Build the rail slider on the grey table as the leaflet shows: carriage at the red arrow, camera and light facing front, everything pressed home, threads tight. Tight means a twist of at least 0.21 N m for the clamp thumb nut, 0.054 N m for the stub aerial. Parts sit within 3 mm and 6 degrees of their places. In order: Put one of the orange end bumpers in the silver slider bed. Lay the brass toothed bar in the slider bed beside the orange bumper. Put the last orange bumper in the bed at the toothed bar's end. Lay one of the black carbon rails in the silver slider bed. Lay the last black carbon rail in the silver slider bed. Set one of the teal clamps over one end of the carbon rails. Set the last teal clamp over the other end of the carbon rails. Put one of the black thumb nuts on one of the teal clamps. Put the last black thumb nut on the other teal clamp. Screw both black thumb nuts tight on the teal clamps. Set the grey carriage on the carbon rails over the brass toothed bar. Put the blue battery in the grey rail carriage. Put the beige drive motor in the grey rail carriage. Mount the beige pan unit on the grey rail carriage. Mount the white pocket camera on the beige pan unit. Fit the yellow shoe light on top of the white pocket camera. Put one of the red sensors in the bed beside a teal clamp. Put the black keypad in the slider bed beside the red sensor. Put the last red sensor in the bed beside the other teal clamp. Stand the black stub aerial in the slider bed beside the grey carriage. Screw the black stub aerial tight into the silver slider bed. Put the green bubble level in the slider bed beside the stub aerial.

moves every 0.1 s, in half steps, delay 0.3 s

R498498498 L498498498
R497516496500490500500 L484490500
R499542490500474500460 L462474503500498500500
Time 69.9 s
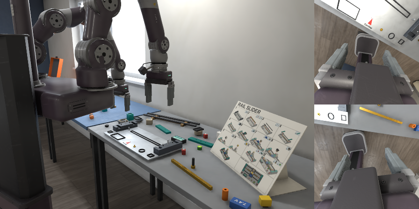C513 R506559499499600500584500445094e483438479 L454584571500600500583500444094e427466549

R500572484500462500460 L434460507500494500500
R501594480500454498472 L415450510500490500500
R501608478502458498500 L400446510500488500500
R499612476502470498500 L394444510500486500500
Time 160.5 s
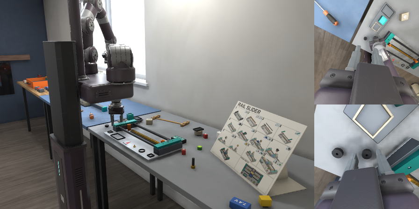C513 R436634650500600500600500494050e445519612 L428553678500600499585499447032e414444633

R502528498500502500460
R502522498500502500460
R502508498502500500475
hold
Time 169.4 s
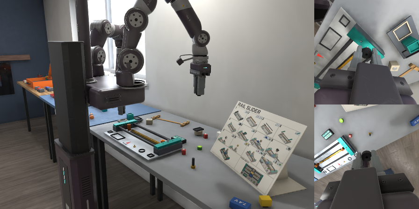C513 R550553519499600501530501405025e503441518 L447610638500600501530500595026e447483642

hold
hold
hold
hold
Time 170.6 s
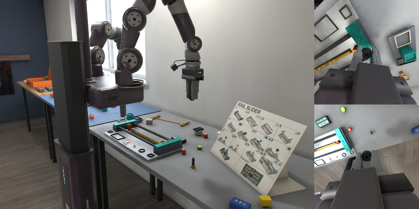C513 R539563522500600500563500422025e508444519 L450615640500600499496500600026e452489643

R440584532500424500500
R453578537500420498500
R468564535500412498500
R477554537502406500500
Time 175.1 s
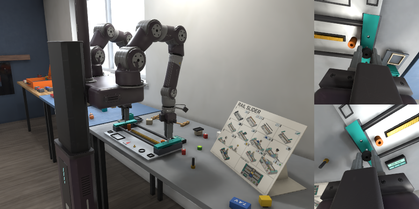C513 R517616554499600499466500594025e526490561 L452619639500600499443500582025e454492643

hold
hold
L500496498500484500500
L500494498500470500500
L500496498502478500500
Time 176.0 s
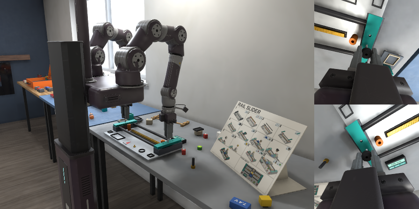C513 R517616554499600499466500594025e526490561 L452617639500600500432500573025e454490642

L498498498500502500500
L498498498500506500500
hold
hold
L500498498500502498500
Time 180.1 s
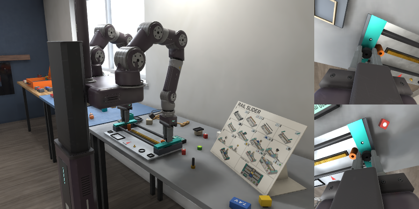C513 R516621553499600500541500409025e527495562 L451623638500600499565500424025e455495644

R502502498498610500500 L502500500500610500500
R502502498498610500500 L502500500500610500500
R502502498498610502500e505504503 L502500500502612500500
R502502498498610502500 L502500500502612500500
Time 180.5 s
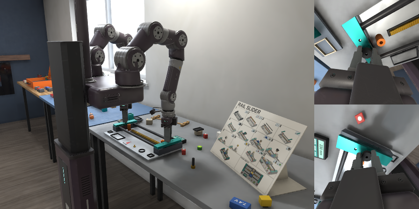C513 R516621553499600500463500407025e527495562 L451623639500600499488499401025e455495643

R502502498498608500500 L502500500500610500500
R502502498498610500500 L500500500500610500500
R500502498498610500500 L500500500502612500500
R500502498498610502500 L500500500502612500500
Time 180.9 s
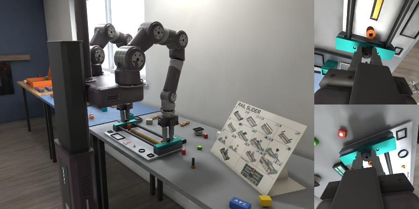C513 R516621554499600501407499463025e528495562 L451623639500600499419499441025e455495643

R500502498498602502510 L500500498500604500510
R500502498498564502508 L500500498500564500508
L500500498500524500500
R499500496500504500500
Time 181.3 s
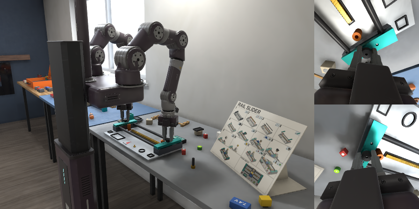C513 R517621554499600501409499541025e528495562 L452623639499600500402499520025e455496643

R497498496500492500500 L500498498500492498500
R498498498500454500500 L500498498500452498500
R498498500500412500500 L498498500500412500500
R500498498502392500500 L498498500500392500500
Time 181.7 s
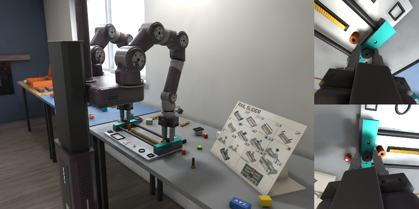C513 R517622553499600500417499556033e528495562 L452623639500600499407500536033e455496644

R500500498502388500500 L500500498500388500500
R500500498502388500500 L499500496500388500500
R500500498502388500500 L500498498500388502500
R500498498502388500500 L498498498500388502500
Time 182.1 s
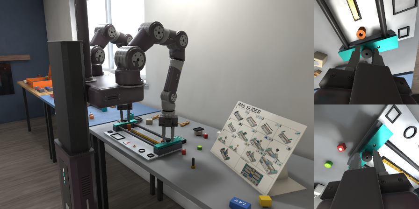C513 R517622553498600500400498498033e528495562 L452623639500600499403500475033e455496644

R498498498500388500500 L498498498500388500500
R498498498500390498500 L500498498500390500500
R500498500502390500500 L500498498500390500500
R500500498502388500500 L500500498502388500500
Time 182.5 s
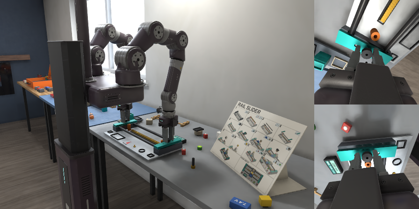C513 R517622553498600500435499424033e528495562 L452623639499600500454499411033e455496644

R500500498502388500500 L500500498502388500500
R500498498502388500500 L500498498500388500500
R500498498500388500500 L498498500500390498500
R498500498500388498500 L498498500500390498500
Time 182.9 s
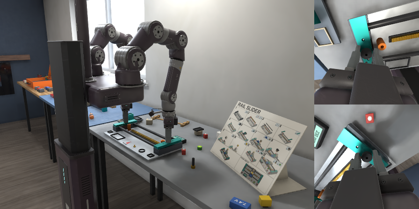C513 R517622553499600500512500401033e527495561 L452623639499600500534500406033e455496643

R498500500502390500500 L498498498500388500500
R498498498502390500500 L500498498500388500500
R500498498500388500500 L500498498500390500500
R500498498500388498500 L500498498500388500500
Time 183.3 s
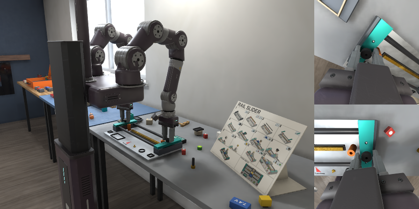C513 R517622553499600500582501442033e527495561 L452623639500600500592500462033e455496643

R500498498502388500500 L498500498500388500500
R498500498502388500500 L498500498500388498500
R498500498502390500500 L498498498502388500500
R498498498502390498500 L500498498502388500500
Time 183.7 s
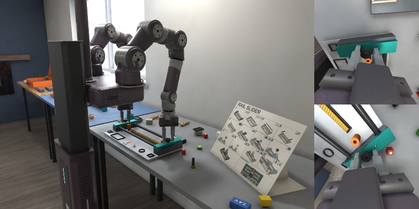C513 R517622553499600500598501522033e526495561 L452623639499600500590501543033e455495643

R500498498502388498500 L500498498500390500500
R500500498500388500500 L500498498500390500500
R500500498500390500500 L500498500500388500500
R500498500502390500500 L500500498502388500500
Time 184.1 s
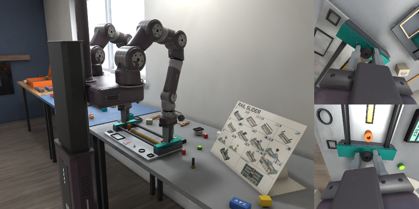C513 R517622553499600500550500587033e526495560 L452623639499600500529500596033e455496643

R500498500502396500500e499498496 L498500498502396500500e505502505
R500498498502434500500 L498498498500436500500
R498498498500476500500 L500498500500478500500
hold
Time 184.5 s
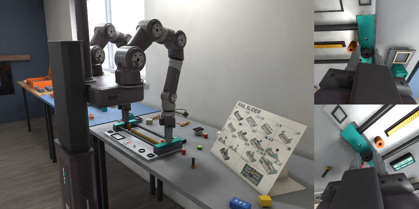C513 R517622553498600500462500592033e526495560 L452623639499600500442500581033e455496643

L500498498
hold
R500500498
R500500498502500500467 L498498498500500500467
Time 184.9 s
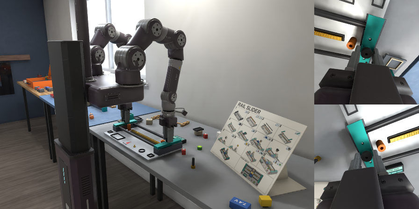C513 R517622554498600500452500588033e525495560 L452623639499600500434500575033e455496643

hold
hold
hold
R500498498500526500500 L500498498500524498500
R500498498500570500500 L500498498500568498500
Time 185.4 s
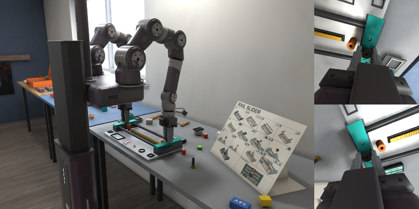C513 R517622553498600500452499588027e526495560 L452623639499600500434500575027e455496643

R498498498498600500500 L500498498500600500500
R498498498498610500500 L500498498500610500500
R498498498498610500500 L500498498500612500500
R498498498498610500500 L500498500500612500500
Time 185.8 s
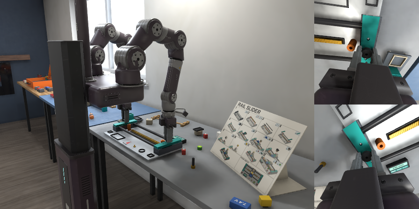C513 R517622553498600500474499597027e526495560 L452623639499600500453500588027e455496643

R498498498498612500500 L500498500500612500500
R498498500498612502500 L500498500500612500500
R500498500498612502500 L500498500500612500500
R500498500498612502500 L500498500500610500500
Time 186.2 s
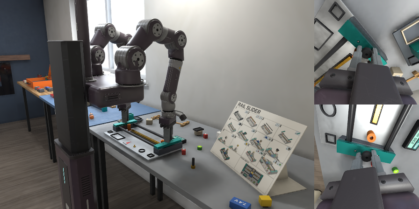C513 R517622553499600501562500579027e526495560 L452623638499600500542500591027e455496643

R500498500498612502500 L500498500500612500500
R500498500498612502500 L500498500500612500500
R500498500498610502500 L500498500500612500500
R500498500498612502500 L500498500500612500500
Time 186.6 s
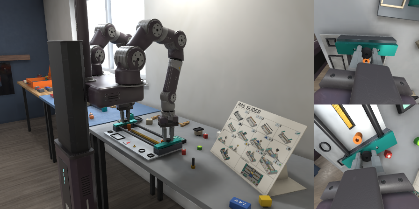C513 R517622553499600501598500518027e526495560 L452623638500600500592500540027e455496643

R500498500500612502500 L500498500500612502500
R502498500500612502500 L500498500500610502500
R502498500500612500500 L502498500500612500500
R502498500500612500500 L502498500500612500500
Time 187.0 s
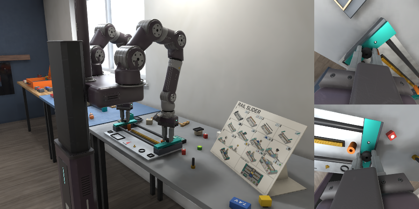C513 R516622553499600499579500439027e526495561 L451623638500600500591500458027e455496644

R502498500500612500500 L502498500500612500500
R502498500500612500500 L502498500500610500500
R502498498500612500500 L502498500500612500500
R502498498498610500500 L502498500500612500500
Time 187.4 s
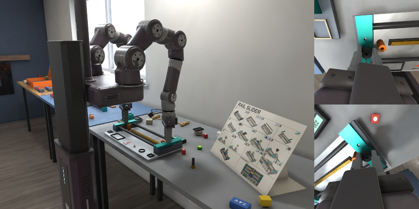C513 R516622553498600500508500400027e526495561 L451623638500600499530500405027e455496644

R502498498498610500500 L502498500500612500500
R502498498498612500500 L502498500500610500500
R502498498498612500500 L502498498500610500500
R501498496496612501500 L502498498500612500500
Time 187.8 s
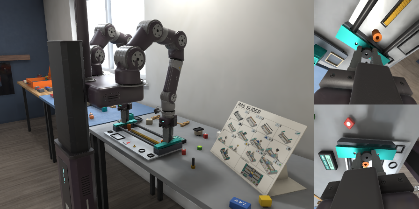C513 R516622554498600501425499434027e527495561 L451623639500600499441499419027e455496644

R499498496496612503500 L502498498500612500500
R499498496498612502500 L502498498500612500500
R499498496498586500510 L500498498500586500510
R499498496500542500507 L500498498500542500507
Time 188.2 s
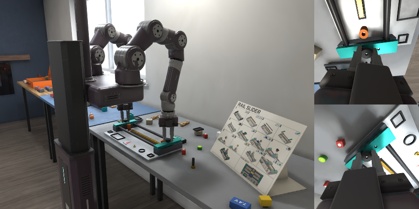C513 R517622554499600500401499512027e527495561 L452623639499600500401499489027e455496644

hold
R498498498500500502500
R498498500500474502500 L498498498500474500500
R500500500500430500500 L500498498500430500500
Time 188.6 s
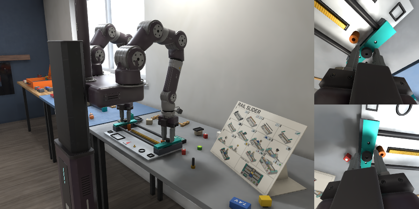C513 R517622553499600500418499558035e527495561 L452623639499600500407500538035e455496644

R500500498500400498500 L500500498500400500500
R500498498502390500500 L500500498500390500500
R498498498502388500500 L498498498500388500500
R498498498502388500500 L498498498502388500500
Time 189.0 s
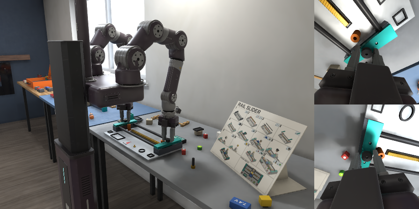C513 R517622553498600500407499537034e527495561 L452623639499600500401499515034e455496644

R500498498500388500500 L500498498502388500500
R500500498500388500500 L500498498500388500500
R498500498502388500500 L500498498500388500500
R498498498502388500500 L498498500500388500500
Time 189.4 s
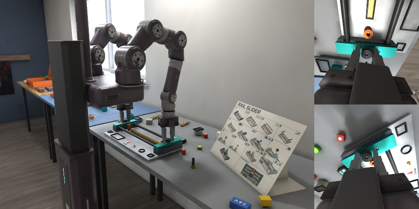C513 R517622554499600500410499457034e526495561 L452623639500600500422500438034e455496644

R500498498500390500500 L500498500500390500500
R500498498500390500500 L500498498500390500500
R500498498502388500500 L500498498500388498500
R500500498502388500500e502502502 L498498498500388498500
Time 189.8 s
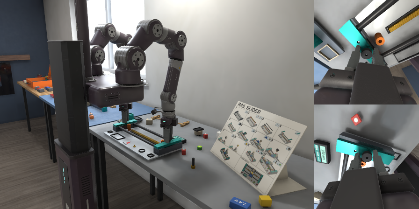C513 R517622553499600500471500404034e526495561 L452623639499600500494500400034e455496643

R500500498502388500500 L498498498500388500500
R498498498500388500500 L500500500500388500500
R498498498500388500500 L500500500500388500500
R498498498502390500500 L498498498500390500500
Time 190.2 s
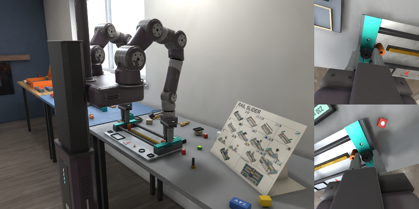C513 R517622553499600500551501414034e526495560 L452623639500600500570500428034e455496643

R500498498502390498500 L498498498500390500500
R500498498502388498500 L500498498502388500500
R500500500502388500500 L500498498502388500500
R500500500500390500500 L500498498500390500500
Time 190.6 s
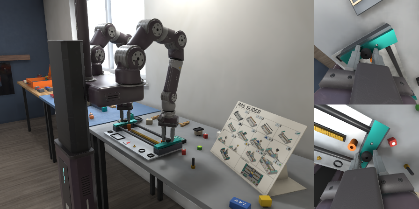C513 R517622553498600500600502490034e526495560 L452623639499600499599501513034e455496643

R500498498500390500500 L500498498500390498500
R498498498502388500500 L498498498500388498500
R498498498502388500500e505502503 L498498498500388500500e498500500
R498498498502388498500 L500498498500388500500
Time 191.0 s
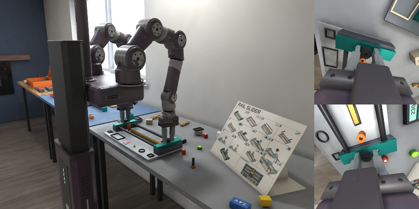C513 R517622553498600500581501559034e525495560 L452623639499600500565501576034e455496643

R500500498502388498500 L500500498502388500500
R500500498502388500500 L500500498500388500500
R500498498502414500500 L500498498500414500500
R500498498500458500500 L498498500500458500500
